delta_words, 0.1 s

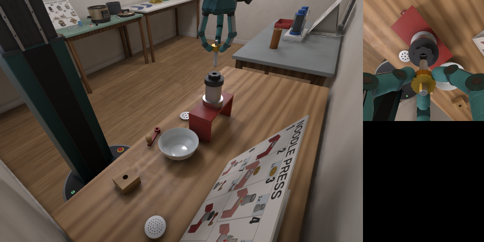R 100 200 605, 0 100 0, -27 0 -96, 26, tips 0 -21 152, 18 11 152, -19 11 152. Base. Camera 526, -3 64 77, 100 5 0

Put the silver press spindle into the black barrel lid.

R up 1 tipaway 0 close 15t500511495i486492493m514492493 B500500500
